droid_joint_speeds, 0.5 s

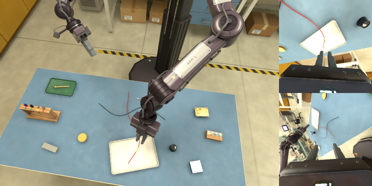R joints 88 17 -115 72 -21 33 -18, 553 99 249, -9 75 -66, -4 -66 -75, 50. L joints 57 60 -79 62 -41 -18 107, 590 531 119, 39 23 -89, -39 92 6, 15. Torso joints 880. Camera 719 678 895, -30 -38 -88, -81 59 2

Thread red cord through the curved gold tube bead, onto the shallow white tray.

[0.00, 0.00, 0.00, 0.00, 0.00, 0.00, 0.00, 0.54, 0.01, 0.04, 0.02, 0.07, -0.03, -0.02, 0.02, 0.87, 0.000]
